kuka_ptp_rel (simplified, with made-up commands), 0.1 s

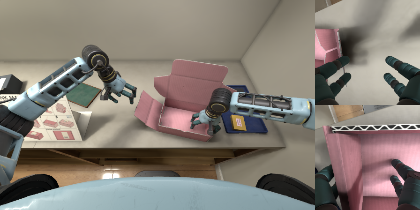R joints 72 61 -103 119 67 -72 -13, 364 -229 18, -1 -4 -100, 23 97 -4, 92, tips 19 -54 131, 19 54 132, -19 55 131, -19 -54 131. L joints 52 44 -55 104 -103 94 128, 451 146 129, -5 -24 -97, 22 94 -24, 64, tips 19 40 123, 19 -40 123, -19 -40 123, -19 40 124. Torso joints 770. Base. Head 0 58. Camera 119 -1 606, 53 0 -85, 0 -100 0

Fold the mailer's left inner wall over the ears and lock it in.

R: GRIP(92.4)
L: PTP_REL {A1 -0.20, A2 0.09, A3 -0.07, A4 -0.05, A5 -0.13, A6 -0.22, A7 -0.16}
